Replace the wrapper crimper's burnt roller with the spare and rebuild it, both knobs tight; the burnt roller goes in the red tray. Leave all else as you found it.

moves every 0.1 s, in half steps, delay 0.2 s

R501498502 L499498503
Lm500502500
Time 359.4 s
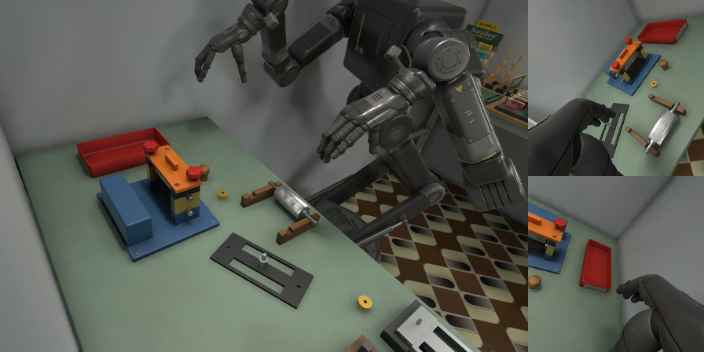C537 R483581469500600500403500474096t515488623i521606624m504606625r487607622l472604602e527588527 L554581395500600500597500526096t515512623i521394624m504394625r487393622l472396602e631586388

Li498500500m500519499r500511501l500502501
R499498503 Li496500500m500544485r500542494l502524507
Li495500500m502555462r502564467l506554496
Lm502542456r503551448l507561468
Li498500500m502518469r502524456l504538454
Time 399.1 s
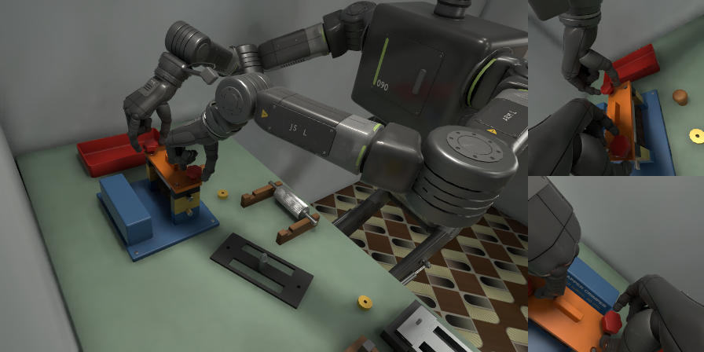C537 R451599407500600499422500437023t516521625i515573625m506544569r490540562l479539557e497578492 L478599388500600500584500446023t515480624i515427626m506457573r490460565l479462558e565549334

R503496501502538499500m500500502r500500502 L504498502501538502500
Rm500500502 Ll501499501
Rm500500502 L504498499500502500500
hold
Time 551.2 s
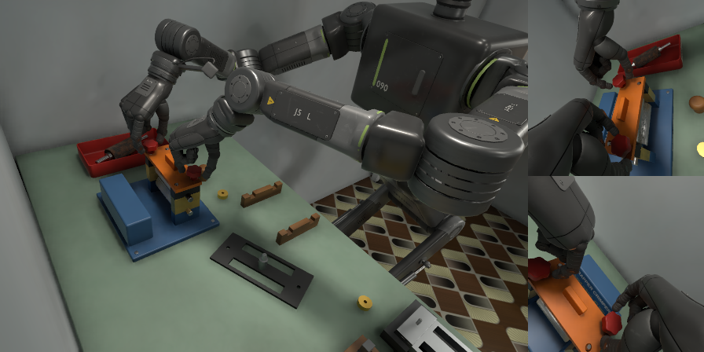C537 R451599407500600500453500411023t515520624i516573625m506544567r490540558l478541553e498581490 L478599388501600500599499484022t515479624i515427626m507456567r490458557l478460552e564544334

R502496499499388498500t500501500m500499504r500500502l500500503 L500496500498386501500i500501500r500502503
R503498501497392499500m500500502r500500502l500500502 L503498501498390501500m499499502r500501503l500499503e448502577
R504496499498410501500m500500502r500500502 L504498502500408500500l500500502
R504496499499428503500r500500502 L504498499500428500500r500499502
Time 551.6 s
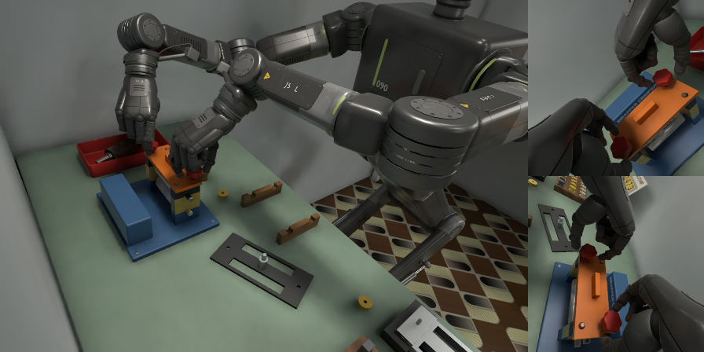C537 R451599407501600500525500403023t515520625i515573625m506543573r490540563l478540557e494573483 L478599388500600500583500555022t515479624i515427626m507457573r490461563l479461558e556544343

R503498498501438502500r500500502l501500501 L504498499499438498500m500500501
R502496499501450502500r500500502 L506498501499450498500
R503496501500472500500 L504498502500472500500
Rl500499501 Lr500500501
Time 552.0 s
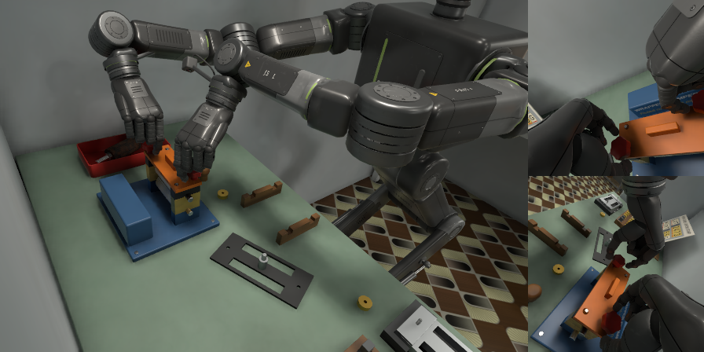C537 R451599407500600499570500428023t515521625i515573625m506544574r490540565l479540559e493560468 L478599388500600500546500589023t515479624i515427626m506456574r490460565l479461559e549545356

hold
hold
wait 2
R506498501
hold
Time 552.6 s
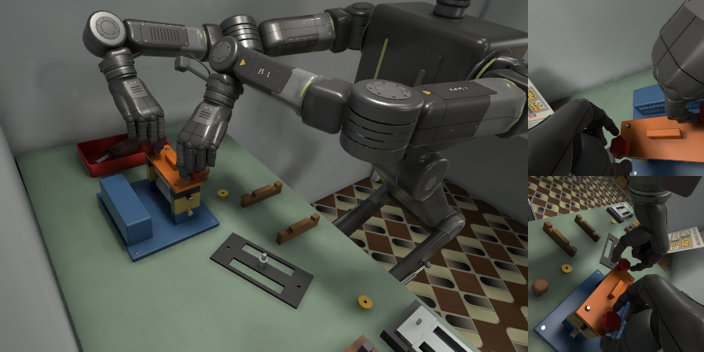C537 R451599407500600499575499434023t515521625i515573625m506544574r490540566l479539560e494554462 L478599389500600500539500592022t515479624i515427626m506457574r490460566l479461559e547546359

R506498501
hold
hold
R504498499501512502500t500506500i499495500 L502498499500512500500t500495500i500507500
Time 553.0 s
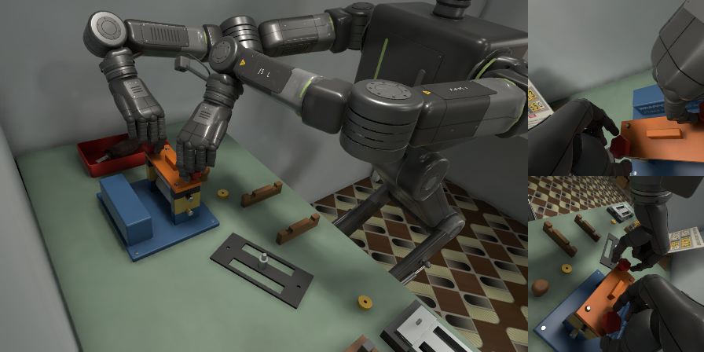C537 R451599407500600499575499434023t515521625i515573625m506544574r490540566l479539560e494555463 L478599388500600500539500592022t515479624i515427626m506457574r490460566l479461559e547546359

R504498499501526502500t500511500i500490500 L502498499500526500500t500489500i501512500e510490479
R504498502500552500500t500512500i500488500 L503498498500552500500t500488500i501514500
R503496501499572498500t500502499i500497499 L503496498500572500500t500499500i500503499
R503498501500590500500t502509497i501492497m500500498r500501499l500501499 L503498498500588500500t500492497i501510496m500500499r500499499
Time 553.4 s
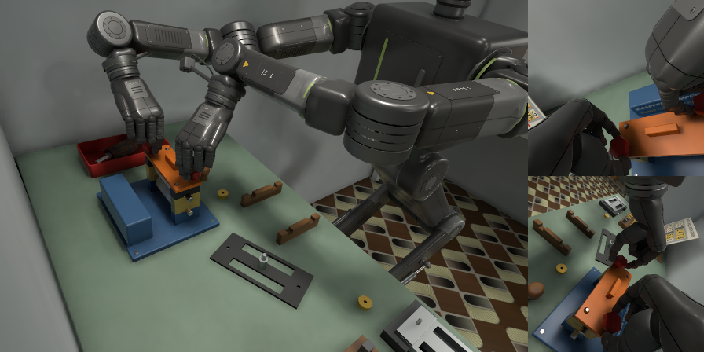C537 R451599407499600500566500425015t514526625i515569626m506544574r490540566l479539560e493559467 L478599389500600500550500586016t515475625i515432626m506456574r490460566l479461559e548545357

R504498499500602500500t504516494i503483494m500500497r500500497l501500497 L503500498500602500500t500484494i503518493m500500497r500500497l501499498e547494427
R504498499498610501500t504521493i503479493 L504498499502610499500t500478493i503522492
R504496499497612499500m500500497r500500497l501501497 L504496499502612499500m500500497r500500497l501500497
R504496499497606499500i503479493m500500497r500500497l501501497 L504496499501608502500m500500497r500500497l500500497e539494454
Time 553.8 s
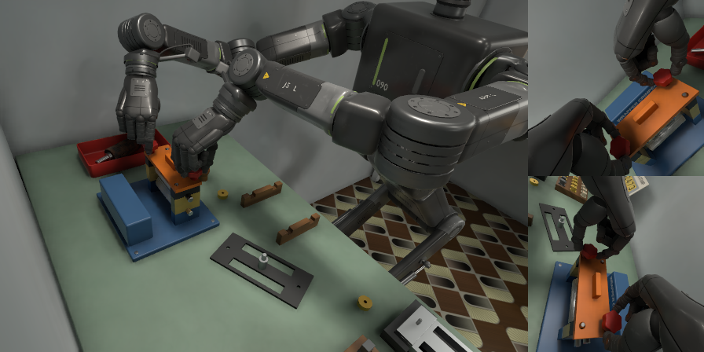C537 R451599407500600501507501400014t514527624i516568625m506544572r490540564l479539558e495573483 L478599388501600499592500539015t517475624i515434625m506456573r490460564l479461558e556544344

R503496498499594498500m500500497r500500497 L503496498501596502500i504522493m500500497r500500497
R503496498500584500500m500500497r500500497l500500498 L503496498503584501500m500500497r500500497l500500498
R503496498500580500500 L503496498503578501500m500500497r500500497l500499498
R503496498500582500500t504520494m500500497r500501497l500500498 L503496498503580501500
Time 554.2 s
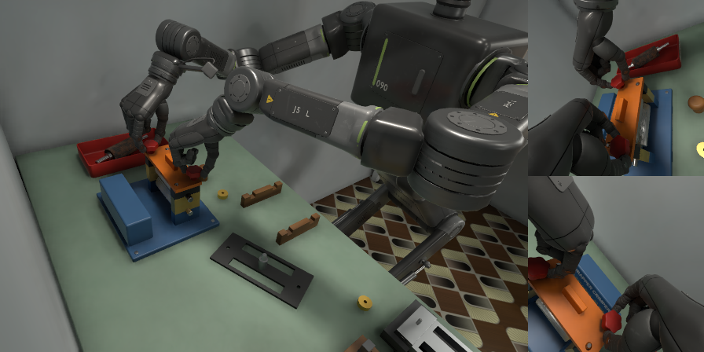C537 R451599407500600500440500420013t514527624i516568625m506544569r490540561l479540555e498580491 L478599389500600499595499468014t516474624i515434625m506456569r490460561l479461555e563543334

R503496498500582500500 L503496498500582500500i503523492m500500497r500499498l500499498
R503496498502562499500m500500497l500501498 L502496499502562499500
R503494498502532499500 L502496499502532499500m500500497r499499498l500499498
Rt504521494m500501498r499501499
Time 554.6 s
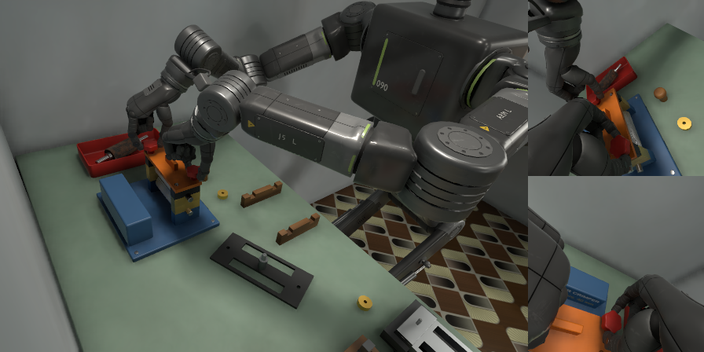C537 R451599407500600499407499464013t514527624i516567625m506544565r490541558l479540552e500583485 L478599389500600499564499423014t516474624i515434626m506456566r491460558l479459553e563548336

L503496498500502500500
Rt505521494i502480494m500501499l500501499 Lt499480494m500499499r500498499
Rr500501499
R503496498501498502500t503515496i501486496 L503496498500498500500t499486496i503516495r500499500
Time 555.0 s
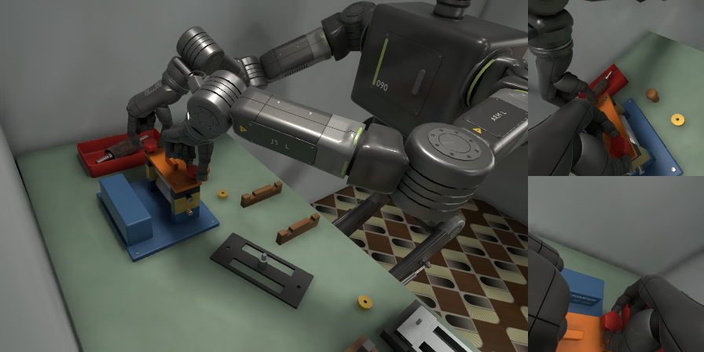C537 R451599407500600499404500471014t514527624i516567625m506545563r490541557l478541552e500583482 L478599389500600500558500418014t517474624i515434626m506456563r490459556l478459551e561550338

R503496498501490502500t501504499i501496499l500499500 L503496498500490500500t500496499i501505499m500501500r500501500
R503496498500476500500t500499500i501501500r500499501l500499501 L503496498500476500500t500501500i500499500
R502496499500454500500t500499500i501501500 L502496499500452500500t500501500r500501500
R503498501500434500500t500499500i501502500e491488543 L502496499500432500500t501502500i500499500
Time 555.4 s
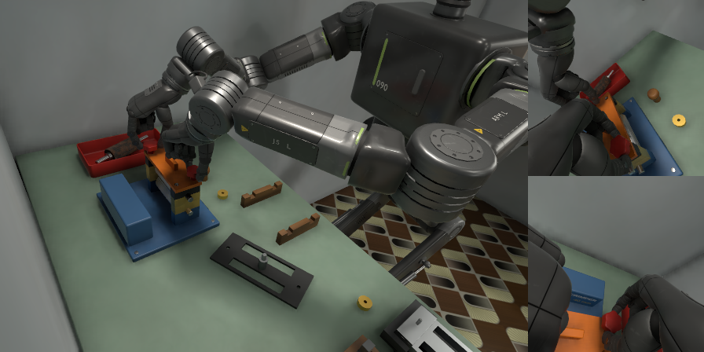C537 R451599407500600500406500467015t515526624i515568625m506545563r490542556l478541551e500583483 L478599389500600500562500421015t516474624i515432626m506456563r490458556l478459551e562550337

R503498501500424500500t499498500i500502500 L503498501500424500500t501502500i500498500e511480488
R501498502500420500500t499497500i500503500 L503498501500420500500t500505500i500495500m500500503r500501502l500501501
R501498502499418498500i500502500 L503498501500418500500t499503500i500495499m500500506r500502503l500501503
R501500502499412498500t500497500i500501500m500499504r500500502l501500502 L501498502500412500500i500498499m500499507r500501506l500501503
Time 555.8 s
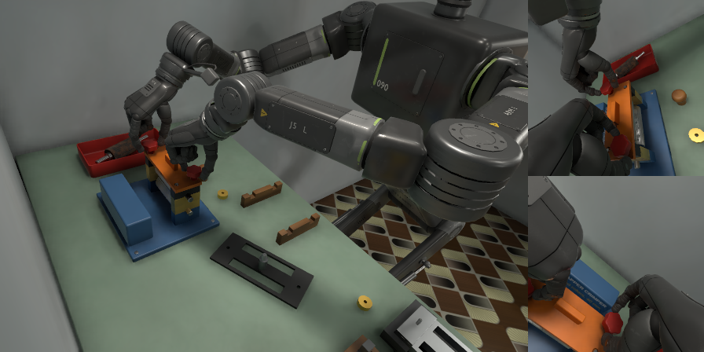C537 R452599407500600500431500428019t514524624i516571625m506545563r490541557l478541552e498581490 L478599388500600500590500457019t517477624i515430626m506456563r490459556l478459551e564546334

R501498502500402500500i499500500m500498507l500500503 L501498502498402501500m500500506r500500504l501501506
R501496502498394501500t501499500i499501500m500498508r500499506l501499503 L501498502498394501500t499500500i500501500m500500505r500500503
R501498502498388501500m500500506l501497503 L501496502498386501500m500501504r500500502l500500503e445498572
R503498501498392501500m500501504r500500503l501498503 L503498501500390500500m500500502r500500502l500500502
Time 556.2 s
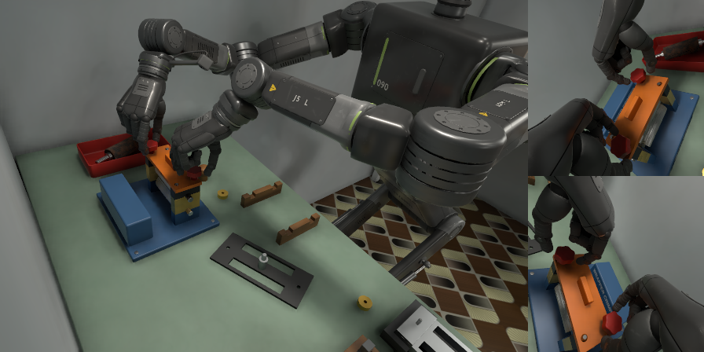C537 R451599407500600501488501401022t514521624i516572625m506543568r490541559l478541554e496576490 L478599388500600500598500520023t516479624i515426625m506456571r490460562l479460556e561544337

R503496498500410500500m500501503r500500502l501499503 L503496501498410501500m500500501r500500502
R503496498500426500500r500500502 L504498499500426500500m500500501r500500502e465504563
R504496499501434502500r500500502 L504498499499434498500r500500502
R504496502501454502500r500500502l500500501 L504498499499452498500
